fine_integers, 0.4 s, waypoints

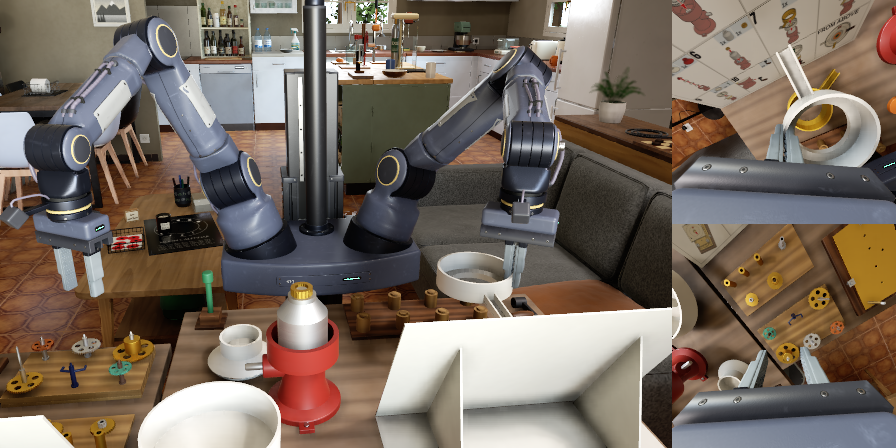R 443 -421 203, 0 0 -100, -50 -86 0, 46. L 510 272 206, 0 0 -100, -53 -85 0, 2. Base. Camera 1280 -121 614, -93 12 -36, 13 99 0
44270,-42051,20275,-30311,8162,13,4633,50951,27158,20627,-30194,8615,25,191,0,0,0

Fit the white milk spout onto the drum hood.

44265,-42065,20233,-30310,8161,17,4633,49555,16808,23876,-31364,1799,67,44,15,10,1
